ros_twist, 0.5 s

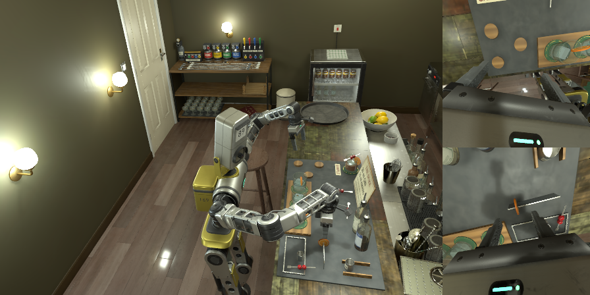R 487 -187 120, -1 0 -100, -4 -100 0, 62. L 366 367 204, 20 -8 -98, -36 -93 0, 110. Base. Camera 361 -1300 1249, -22 82 -54, 98 20 -8

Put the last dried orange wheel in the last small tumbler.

right_twist: {linear: {x: 0.005, y: -0.005, z: -0.014}, angular: {x: 0.00, y: -0.01, z: 0.05}}
right_gripper: {position: 0.062}
left_twist: {linear: {x: 0.000, y: 0.000, z: 0.000}, angular: {x: 0.00, y: 0.00, z: 0.00}}
left_gripper: {position: 0.110}
cmd_vel: {linear: {x: 0.000, y: 0.000}, angular: {z: 0.000}}
